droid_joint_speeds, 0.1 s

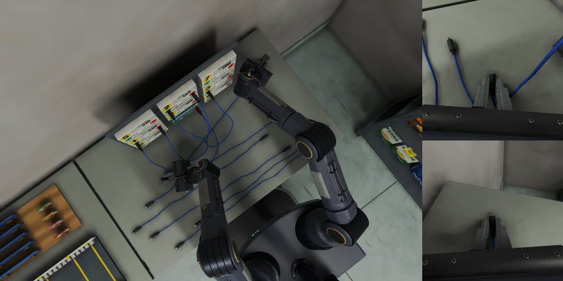R joints -4 60 -7 55 -65 64 99, 692 -361 16, 24 -67 -71, -94 -33 -1, 10. L joints -29 47 -14 95 -67 60 124, 554 205 16, 34 62 -71, 88 -48 0, 10. Torso joints 446. Base. Camera 435 59 1260, 11 -6 -99, -60 -80 -2

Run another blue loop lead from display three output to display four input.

[-0.07, -0.31, 0.00, 0.33, -0.03, -0.09, -0.09, 1.00, -0.07, -0.23, 0.03, 0.05, 0.00, 0.04, -0.24, 1.00, -0.001, 0.000, 0.000, 0.00]
